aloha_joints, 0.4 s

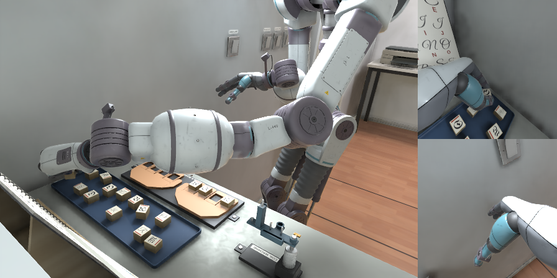R joints -9 12 -54 137 -75 -107 133, 335 -85 145, 82 -3 -58, -4 -100 0, 119, tips 21 -14 152, 30 130 154, 6 130 155. L joints 44 27 -17 59 73 -53 5, 861 273 59, 4 -70 -71, -100 -6 1, 8, tips 22 -38 153, 23 -78 155, 9 -55 84. Torso joints 568. Base. Camera 684 1030 474, -23 -88 -41, -97 23 4
[0.773, 0.464, -0.301, 1.027, 1.273, -0.921, 0.087, 0.07, 0.022, -0.038, 0.153, 0.023, -0.078, 0.155, 0.009, -0.055, 0.084, -0.158, 0.201, -0.935, 2.396, -1.301, -1.870, 2.329, 1.00, 0.021, -0.014, 0.152, 0.030, 0.130, 0.154, 0.006, 0.130, 0.155, 0.568, 0.000, 0.000, 0.000]

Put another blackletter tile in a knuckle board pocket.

[0.590, 0.514, -0.285, 1.376, 0.886, -0.820, 0.666, 0.00, 0.023, -0.047, 0.150, 0.025, -0.069, 0.152, 0.009, -0.054, 0.079, -0.158, 0.201, -0.934, 2.396, -1.301, -1.870, 2.329, 1.00, 0.021, -0.014, 0.152, 0.030, 0.130, 0.154, 0.006, 0.130, 0.155, 0.568, 0.000, 0.000, 0.000]
